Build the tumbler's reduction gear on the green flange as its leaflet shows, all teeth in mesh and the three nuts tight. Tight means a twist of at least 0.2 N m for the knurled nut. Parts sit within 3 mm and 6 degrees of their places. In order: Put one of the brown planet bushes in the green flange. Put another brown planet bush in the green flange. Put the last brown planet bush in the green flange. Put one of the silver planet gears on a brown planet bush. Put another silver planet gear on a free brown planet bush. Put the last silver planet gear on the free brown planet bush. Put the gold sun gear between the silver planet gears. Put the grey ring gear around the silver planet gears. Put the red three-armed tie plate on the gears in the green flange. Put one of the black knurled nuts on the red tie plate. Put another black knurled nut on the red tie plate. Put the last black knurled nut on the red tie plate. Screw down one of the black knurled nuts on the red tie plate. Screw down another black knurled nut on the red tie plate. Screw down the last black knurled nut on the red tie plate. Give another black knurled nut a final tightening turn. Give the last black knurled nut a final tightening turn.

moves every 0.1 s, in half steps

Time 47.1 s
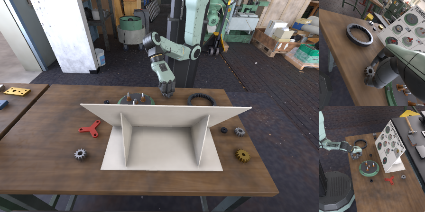C542 R513621414500600500552500415028t520524649i520589650m508552589r486549580e553594490

R498502499t500506500i500495500
R498504499i500495500
Rt500505500i500495500
Rt500499500i501495500
Rt500503499
Rt500507498i501493498m500500497r500500497
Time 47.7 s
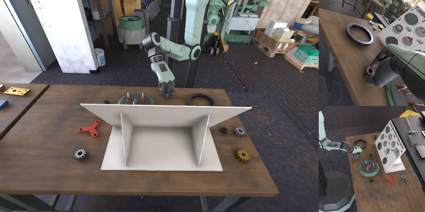C542 R513621414500600500552500415021t520528649i520583650m508552589r486549580e553594490

Rt500510498i500493498m500500496
Rt500511498i500492498r500500496
Ri501491498m500500496r500500497
Rt501510498m500500496r500500497
Rm500500496r500500497
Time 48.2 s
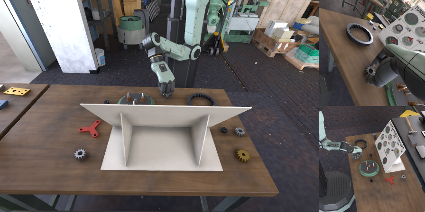C542 R513621414500600500552500415018t519530648i520583650m508553583r486549575e553594490

Ri501490498m500500496r500501497
Rm500500496r500501497
hold
R500492500m500500497r500501497
R500472500
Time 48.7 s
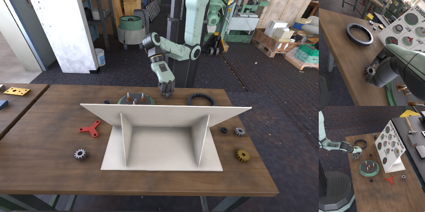C542 R513621414500600500552500415018t519530648i520583650m508553578r486550571e553594489

R495452496500504500500m500501498r500501497
R481438488500516500500
R465432476500528500500t502511498i502489498m500501499
R449440467501532498500t502513497i502487497r500501499
R435454459501534498500t502515497i502486497
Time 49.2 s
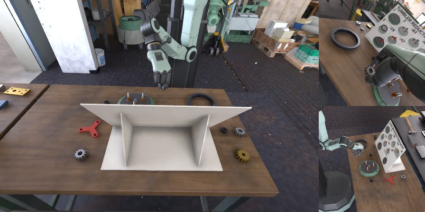C542 R505605409500600500536500407019t520530648i520582650m508554576r486551567e544595482

R429470452500534500500i502485497
R429484452501532503500
R436496457499530502500
R446504464499526502500
R461510475499518502500
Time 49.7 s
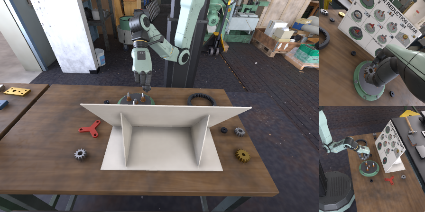C542 R487601397501600501507501400018t520531649i520582650m508554576r486552567e532594472

R476512485499512502500
hold
hold
R502500501
hold
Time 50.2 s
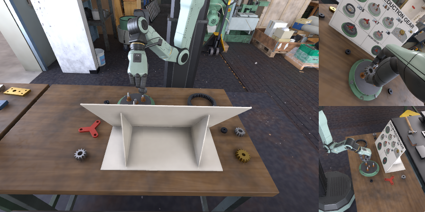C542 R484603395500600500502500400018t520531649i520582650m508554576r486552567e531594471

R498502499
R499506497
R501512498500498500500
R500520500
R500524500
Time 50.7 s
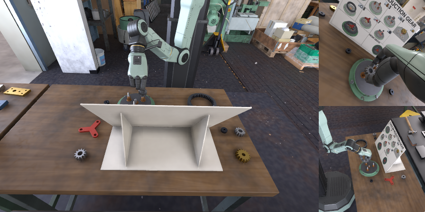C542 R484605395500600500503500400018t520531649i520582650m508554576r486552567e532594472

R500524500
R500520500
R500514500
R500514500
R500518500
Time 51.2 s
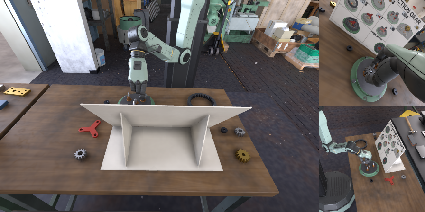C542 R484611395500600500503500400018t520531649i520582650m508554576r486552567e535594474

R500520500
R500518500
R500514500
hold
R500502500
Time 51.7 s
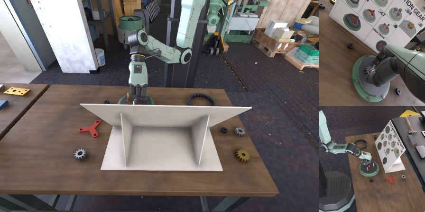C542 R484615395500600500503500400018t520530649i520582650m508554576r486552567e536595475

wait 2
Rt500509498i501491498
R500504500t500502500i500498500
Rt500499500i500501500
R500498500
R500480500t500499500i500501500
R503458499
R516444494t500496500i500504500m500500501r500499501
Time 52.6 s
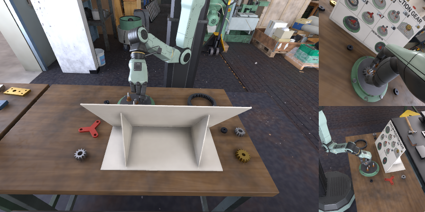C542 R484611395500600500503500400021t520528649i520584650m508554576r486552567e535594474

R534442486500502500500t500495500i500505500m500499506r500498506
R561460474500504500500m500499507r500496508
R587484465501506498500t499498500i499502500m500500507r500498509
R597496461501506498500m499500507r500499506
R597498461498506499500m499500506r500500504
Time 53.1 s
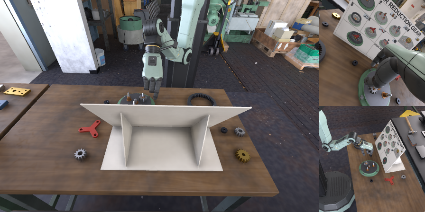C542 R502602387500600501498501400028t520524649i519589650m508553584r486549577e538595474

R594500462498506499500m500500503r500500503
R595500460498506499500m500500502
R597502461498506499500m500500502
R597500461499504497500
R597500461499504497500
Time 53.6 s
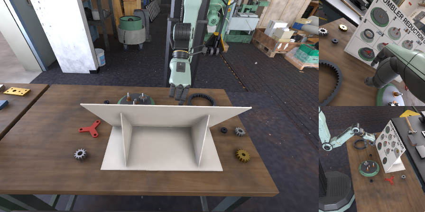C542 R529602376499600501492501400028t519524649i519589650m508552589r486549580e541595474

R595500460498506499500
R594500462498506499500
R596500463499506497500
R597500461499506497500
R597500461498504499500
